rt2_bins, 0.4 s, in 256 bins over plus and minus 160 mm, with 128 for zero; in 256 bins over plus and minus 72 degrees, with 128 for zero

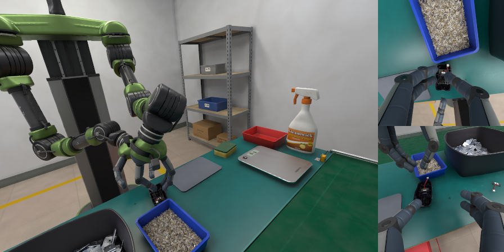R 592 41 60, 80 -21 -56, -25 -97 0, 74, tips 0 -46 146, 12 45 147, -12 45 147. L 701 67 83, -1 8 -100, -32 -94 -7, 12, tips 0 15 145, 12 -14 147, -12 -15 147. Camera 1085 -80 390, -77 55 -33, 60 79 -9

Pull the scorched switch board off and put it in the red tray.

0 133 149 129 128 128 127 104 128 128 128 128 128 128 128 128 128 121 126 118 126 133 135 230 128 128 128 128 128 128 128 128 128
